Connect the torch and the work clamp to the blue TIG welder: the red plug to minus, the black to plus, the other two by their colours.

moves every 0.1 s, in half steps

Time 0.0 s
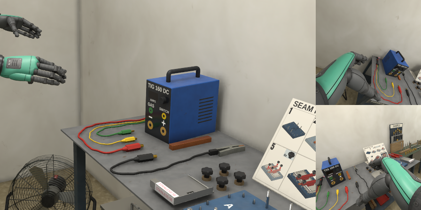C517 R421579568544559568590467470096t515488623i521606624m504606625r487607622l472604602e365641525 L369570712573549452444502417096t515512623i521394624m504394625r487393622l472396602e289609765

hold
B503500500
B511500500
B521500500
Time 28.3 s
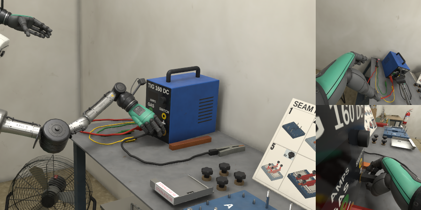C517 R508652657551583523552491415014t507536621i524566625m504564625r490543556l478542551e419641605 L380570716573550452444502417096t515512623i521394624m504394625r487393622l472396602e300609769

hold
R503498519
R503498519500494500500t512531486i497477493m498480491
R500498514500490500500t511527489i498479494m498482492
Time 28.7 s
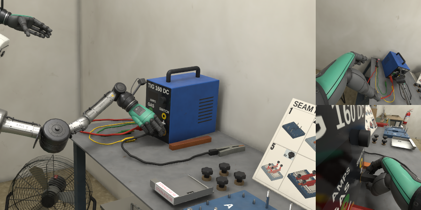C517 R508652657551583523553491415014t506537622i524566626m506565626r490543556l478542551e419640605 L380569716573549452444502417096t515512623i521394624m504394625r487393622l472396602e300609769

R497498508500486500500t511524490i498480494m498483492
R493498503500484500500t511523491i497481494m500484492
R492498501500484500500t510522492i496482494m499485493
Rt508521493i497482495m500486494
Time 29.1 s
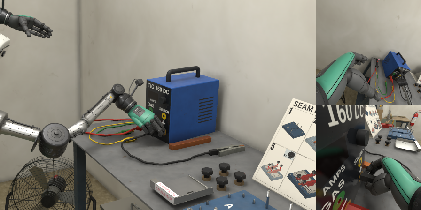C517 R508652657550582528560491420016t510535623i524567626m506564626r490543556l478542551e419643600 L380570717573550452444502417096t515512623i521394624m504394625r487393622l472396602e300609769

R495496505500494502500t507521492i497483495m499487494
hold
Rt506520492m499488494
R495498505t504515495i498487497m500491496
R495498505t502505499i500495499m500497499
R497498506t500499500i500501500m500501500
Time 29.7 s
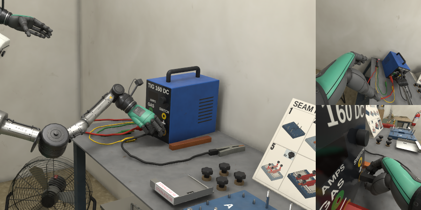C517 R508652657549583528561491421017t510534623i525568626m506565627r490543556l478542551e418643599 L380570716573550452444502417096t515512623i521394624m504394625r487393622l472396602e300609769

Rt500499500i500501500m500501500
Rt500498500i500502500m500502500
Rt500498500i500501500m500501499
R496496501t501493500i499504499m500504499r500499501l500499501
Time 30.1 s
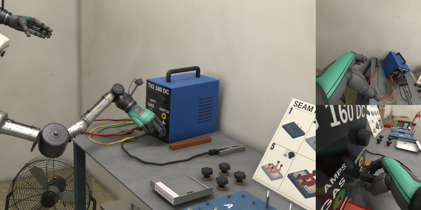C517 R507652657548583528561491421023t510532623i525571627m506568627r490543556l478542551e418643600 L380570717573549452444502417096t515512623i521394624m504394625r487393622l472396602e300609769

R485478492t503488501i499508499m500509498r500500503l500500503
R475458480t504486501i498510498m500511497r500498506l500499504e504490472
R470448475i499505500r500499503l501498506
R471454477t502495500i500499500m500502500r500497504
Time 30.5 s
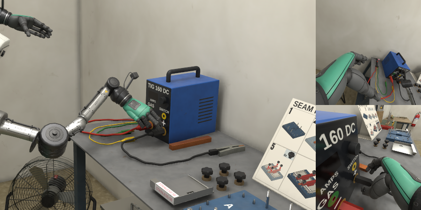C517 R502644653549583529561491421047t514518624i523580625m506580624r490541561l478540556e419641595 L380570717573549452444502417096t515512623i521394624m504394625r487393622l472396602e300609769

R484472487t501498500m500498501r500499505l500499502
Rt501499500l500500502
Rr500500502
Rr500500501
hold
